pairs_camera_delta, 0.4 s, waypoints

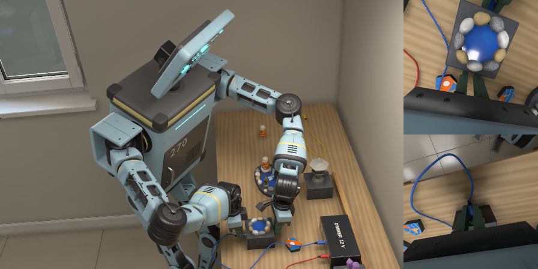R 138 359 1767, 24 78 58, -1 -60 80, 11. L 272 342 1762, -6 80 59, -10 -59 80, 14. Base. Camera 1398, -10 -79 -60

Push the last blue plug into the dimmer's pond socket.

R: position x=+8 y=-1 z=+0 rotation rx=+0.0 ry=-0.2 rz=+0.1 grip=-11 | L: position x=-7 y=+0 z=-1 rotation rx=-0.1 ry=-0.6 rz=+0.9 grip=+1 | base forward=+0 left=+0 turn_left=+0.0
